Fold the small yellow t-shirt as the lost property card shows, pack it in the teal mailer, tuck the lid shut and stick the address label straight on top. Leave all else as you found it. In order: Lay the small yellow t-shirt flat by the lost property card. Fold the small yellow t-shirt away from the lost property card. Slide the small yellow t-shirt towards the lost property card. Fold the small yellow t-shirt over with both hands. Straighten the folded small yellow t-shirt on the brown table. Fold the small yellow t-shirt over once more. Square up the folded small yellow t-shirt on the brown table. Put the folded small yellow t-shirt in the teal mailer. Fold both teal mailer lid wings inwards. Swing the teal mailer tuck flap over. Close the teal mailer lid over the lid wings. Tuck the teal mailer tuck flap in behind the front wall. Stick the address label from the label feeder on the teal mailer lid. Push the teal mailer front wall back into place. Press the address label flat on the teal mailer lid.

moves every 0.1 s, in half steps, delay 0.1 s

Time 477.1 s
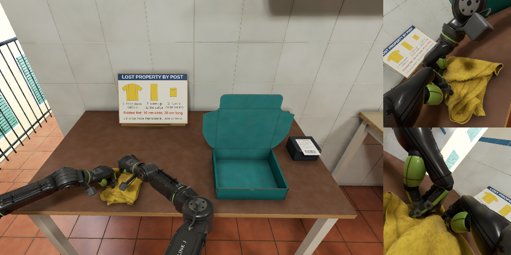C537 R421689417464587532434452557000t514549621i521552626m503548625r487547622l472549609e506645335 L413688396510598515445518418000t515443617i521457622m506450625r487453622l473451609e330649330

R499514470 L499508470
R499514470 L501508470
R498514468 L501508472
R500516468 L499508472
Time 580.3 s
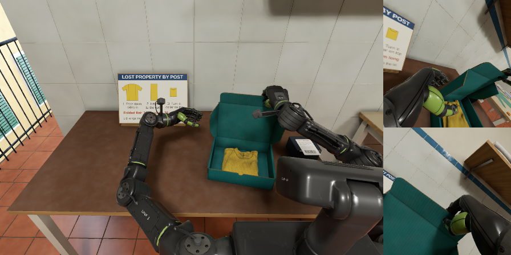C537 R576608440500569572501428569000t516545621i521558625m504555624r487553622l473556609e643628371 L508634443594531485484500401061t515491624i521415625m504415625r487414622l472412609e453647356

R504504504488500499500
R502504504486500500500t496520490r500497499
R502506504486502500500
R502506504486502500500
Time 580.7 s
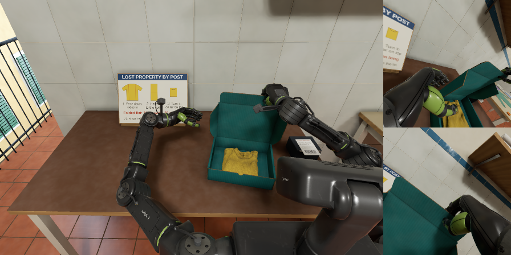C537 R576607440500574567501433574000t516545621i522557625m504555624r488553622l473555609e641626372 L508634443594531485484500401061t515491624i521415625m504415625r487414622l472412609e453647356

R502506504488500499500r501498499l500499499
R502508504490500499500
R502508504496500498500
R502510504500500498500
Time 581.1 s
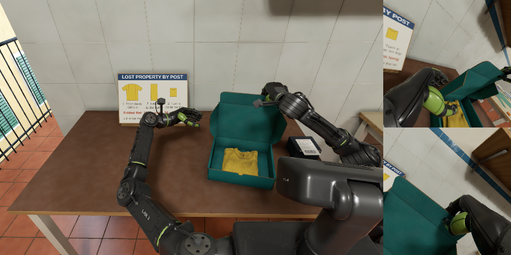C537 R576607440501579561502439579000t516545621i522557625m504555624r488553622l473555609e639624372 L508634443594531485484500401061t515491624i521415625m504415625r487414622l472412609e453647356

R502512504504500498500
R503514506504500500500
R503516506504500500500
R503518508504500498500
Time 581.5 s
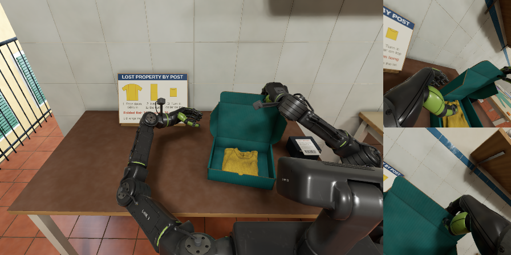C537 R577607441501577564501436577000t516545621i522557625m504555624r488553622l473555608e640625372 L508634443594531485484500401061t515491624i521415625m504415625r487414622l472412609e453647356

R501522508504500498500
R501524508504500500500
R501526508502500500500t496519490i497476488m501492495r500496499
R501528510502500498500t503524487i498482492m501493496r500495498l500499500
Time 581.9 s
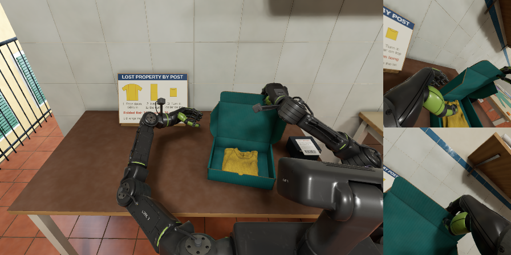C537 R577607442501573568501432573000t516545621i522558625m504555624r488553622l473556609e641626372 L508634443594531485484500401061t515491624i521415625m504415625r487414622l472412609e453647356

R501530510504500498500
R501532508504500500500m500493497r501497498l500499500
R499532508504500500500
R499534508506500499500
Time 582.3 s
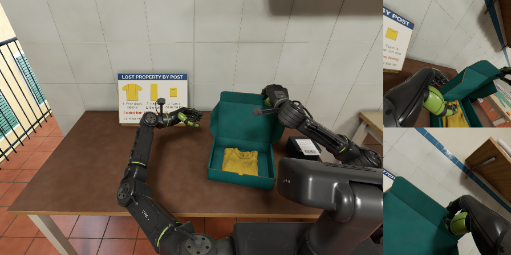C537 R577608442501569572501428569000t517547620i523559625m505557624r487554622l473557609e642629372 L508634443594531485484500401061t515491624i521415625m504415625r487414622l472412609e453647356

R499534508506500499500t502521488r501494497
R502500502500500500500
R501498506
Rr500495498
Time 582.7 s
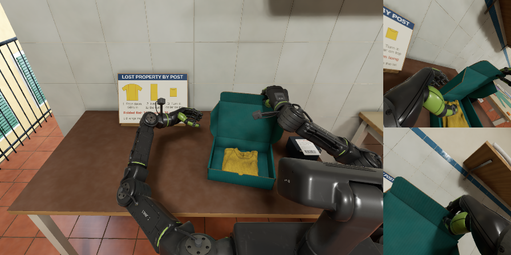C537 R577608442501567575501425566000t518548620i524560625m504556625r488554622l472557609e643630371 L508634443594531485484500401061t515491624i521415625m504415625r487414622l472412609e453647356

hold
hold
hold
R500502500
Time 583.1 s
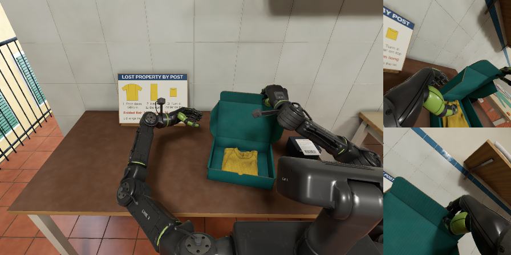C537 R577608443501567574501426567000t518548620i524560625m504557625r487554622l472557609e642630372 L508634443594531485484500401061t515491624i521415625m504415625r487414622l472412609e453647356

R498504502
R498504502502500500500
R498508502504500500500
R498510500504500500500
R498512502506502499500
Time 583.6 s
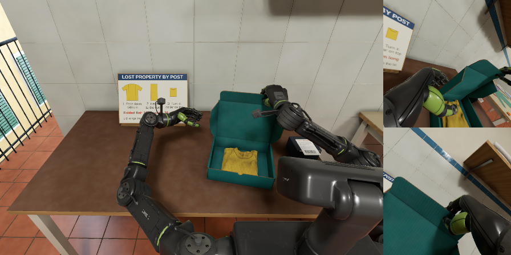C537 R577608443501566575501425566000t518548620i524560625m504557625r487554622l472557609e642630372 L508634443594531485484500401061t515491624i521415625m504415625r487414622l472412609e453647356

R498512502506502499500
R498514502506500499500
R498516502506500499500
R498516504508500499500
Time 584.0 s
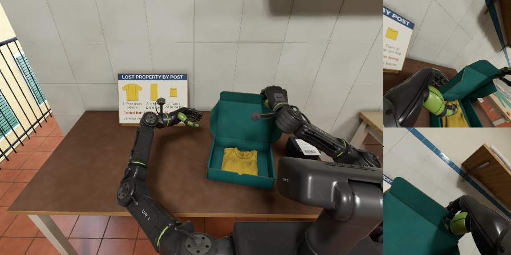C537 R577608443501562578501422562000t518548620i524560625m504557625r487554622l472557609e643632371 L508634443594531485484500401061t515491624i521415625m504415625r487414622l472412609e453647356

R498516504510500499500
R498516504510500499500
R498516502510500501500
R498516502510500501500
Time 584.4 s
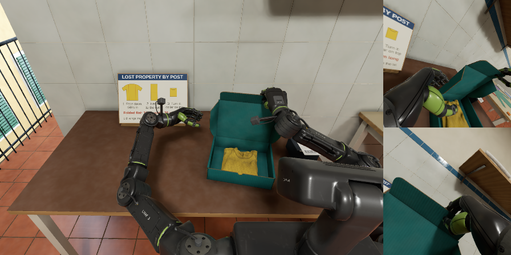C537 R577609443502556583500417556000t518548620i524560625m504557625r487555622l472557609e644634371 L508634443594531485484500401061t515491624i521415625m504415625r487414622l472412609e453647356

R498516502510500501500
R498516504510500501500
R498516502510500501500
R498516502508500501500
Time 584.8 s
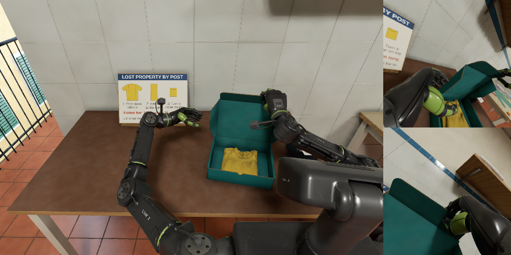C537 R577609443501549587500413549000t518548620i524560625m504557625r487555622l472558609e645637370 L508634443594531485484500401061t515491624i521415625m504415625r487414622l472412609e453647356

R500516502506500501500
R500518504504500502500
R500518504504500502500e502508498
R500520504504500502500
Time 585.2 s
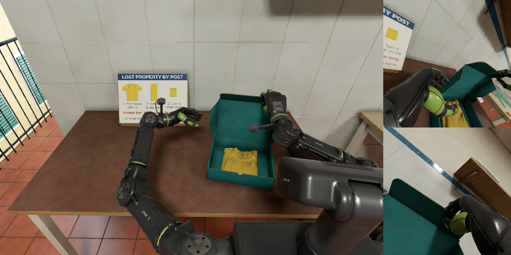C537 R576610443502544590500410544000t517548620i524560625m504557625r487555622l472558609e645639370 L508634443594531485484500401061t515491624i521415625m504415625r487414622l472412609e453647356

R500520502504500502500
R500522504504500502500
R500522504502500502500r502493497
R500522504502500502500
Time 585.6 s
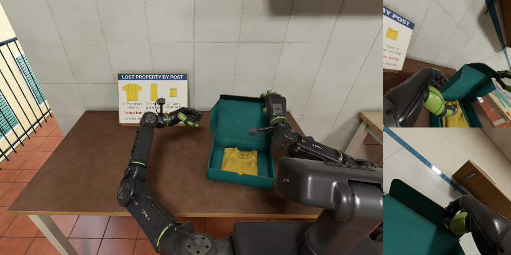C537 R576611443502540592500408540000t518548620i524560625m504557625r487556622l472558609e646640369 L508634443594531485484500401061t515491624i521415625m504415625r487414622l472412609e453647356

R500524504502500502500
R500524504502500502500
R500522504502500502500
R500520504
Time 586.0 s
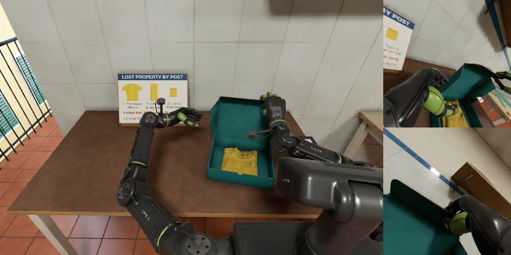C537 R576612443502535594499406535000t518548620i524559625m504558625r488556622l472557609e647643369 L508634443594531485484500401061t515491624i521415625m504415625r487414622l472412609e453647356

R500518504498500502500
R500516504498500502500
hold
hold
